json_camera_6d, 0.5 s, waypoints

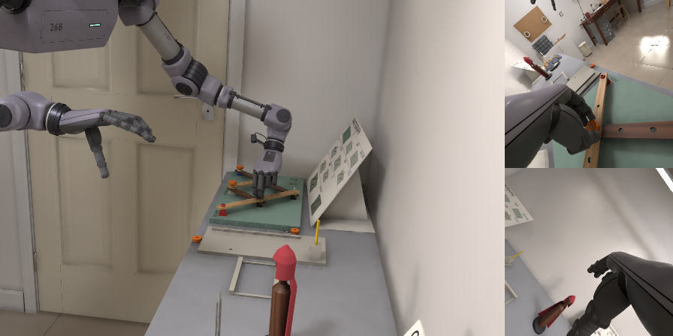R -254 -27 1136, 61 79 -2, 79 -61 -5, 96, tips 15 -12 123, 26 105 124, 5 106 125, -16 106 122, -40 102 103. L 27 79 1775, -5 95 30, 33 -27 91, 17, tips 17 -31 124, 22 -64 125, 5 -62 125, -12 -43 56, -28 -40 51. Base. Camera 690, 6 -95 -31
{"right": {"position": [-0.254, -0.027, 1.136], "rotation": [0.050, -0.018, 0.999, 0.788, -0.614, -0.051], "gripper": 0.096, "thumb": [0.015, -0.012, 0.123], "index": [0.026, 0.105, 0.124], "middle": [0.005, 0.106, 0.125], "ring": [-0.016, 0.106, 0.122], "little": [-0.040, 0.102, 0.103]}, "left": {"position": [0.027, 0.079, 1.775], "rotation": [-0.942, -0.147, 0.301, 0.331, -0.267, 0.905], "gripper": 0.017, "thumb": [0.017, -0.031, 0.124], "index": [0.022, -0.064, 0.125], "middle": [0.005, -0.062, 0.125], "ring": [-0.012, -0.043, 0.056], "little": [-0.028, -0.040, 0.051]}, "base": [0.000, 0.000, 0.000]}

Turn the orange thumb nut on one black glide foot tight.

{"right": {"position": [-0.254, -0.027, 1.136], "rotation": [0.050, -0.018, 0.999, 0.788, -0.613, -0.050], "gripper": 0.096, "thumb": [0.015, -0.012, 0.123], "index": [0.026, 0.105, 0.124], "middle": [0.005, 0.106, 0.125], "ring": [-0.016, 0.106, 0.122], "little": [-0.040, 0.102, 0.103]}, "left": {"position": [0.025, 0.080, 1.774], "rotation": [-0.815, -0.225, 0.534, 0.576, -0.217, 0.788], "gripper": 0.002, "thumb": [0.018, -0.070, 0.104], "index": [0.020, -0.042, 0.117], "middle": [0.005, -0.044, 0.117], "ring": [-0.012, -0.042, 0.056], "little": [-0.027, -0.040, 0.051]}, "base": [0.000, 0.000, 0.000]}
